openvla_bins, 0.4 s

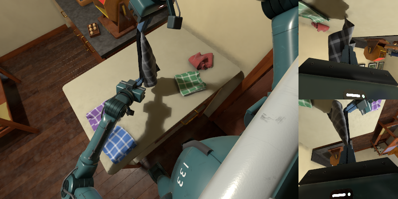R -20 -222 422, -32 14 94, -75 56 -35, 2. L -38 -88 638, 38 -57 73, -92 -32 22, 2. Base. Camera 1505, -9 -43 -90

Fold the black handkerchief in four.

142 126 123 131 110 101 0 118 137 108 115 120 146 0 128 128 128
